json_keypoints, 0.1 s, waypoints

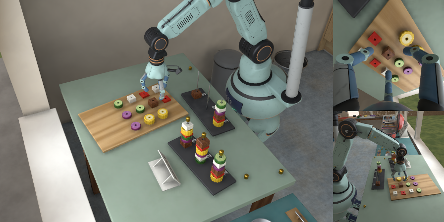R 460 8 104, -2 0 -100, 91 41 -2, 76, tips 0 -46 146, 39 23 146, -40 23 146. Base. Camera 927 1045 1054, -32 -65 -69, -90 43 2
{"arm": {"points": [462.6, 8.4, 223.7, 416.4, -11.9, 104.7, 503.7, 27.9, 102.7], "thumb": [0.0, -46.1, 146.5], "index": [39.4, 22.5, 146.4], "middle": [-40.2, 23.2, 146.4]}, "base": [0.0, 0.0, 0.000]}

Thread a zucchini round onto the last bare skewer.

{"arm": {"points": [524.1, 0.6, 193.7, 478.7, -20.0, 74.2, 566.9, 21.0, 73.2], "thumb": [0.0, -46.8, 146.3], "index": [39.7, 22.7, 146.4], "middle": [-40.3, 23.3, 146.3]}, "base": [-0.2, -0.1, 0.000]}
